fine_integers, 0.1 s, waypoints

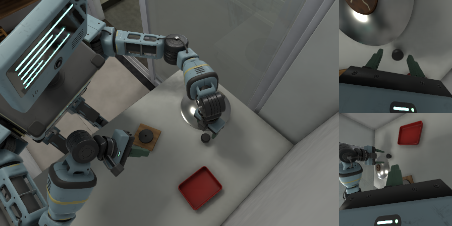R 506 -32 228, 55 48 -68, 3 -83 -56, 0. L 632 212 71, 4 3 -100, 96 -28 3, 66. Base. Camera 706 -201 976, -24 40 -89, 87 50 -1
50567,-3171,22812,-24476,1840,-7501,0,63150,21211,7117,-25078,-18863,-742,6638,0,0,0

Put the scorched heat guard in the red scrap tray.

50547,-3002,22735,-24482,1837,-7506,0,61029,25864,8399,-26969,-15520,-2748,7638,-15,31,-1
